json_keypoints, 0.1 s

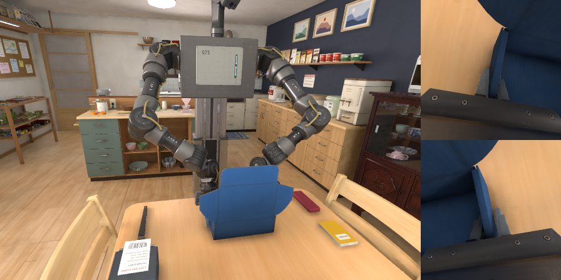R 474 -76 731, 47 2 -88, 4 -100 -1, 19. L 465 150 732, 48 3 -87, 5 -100 -1, 9. Base. Camera 1139 -187 1290, -94 14 -31, 14 99 2
{"right": {"points": [417.0, -78.4, 836.9, 472.8, -56.4, 731.2, 474.2, -95.1, 730.9]}, "left": {"points": [406.6, 146.3, 836.7, 465.4, 134.9, 731.7, 464.0, 164.1, 731.8]}, "base": [0.0, 0.0, 0.000]}

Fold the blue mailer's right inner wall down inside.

{"right": {"points": [413.9, -79.2, 843.5, 473.5, -53.6, 739.9, 475.0, -100.2, 739.8]}, "left": {"points": [405.6, 145.3, 832.2, 466.4, 137.7, 728.5, 465.6, 157.7, 728.6]}}
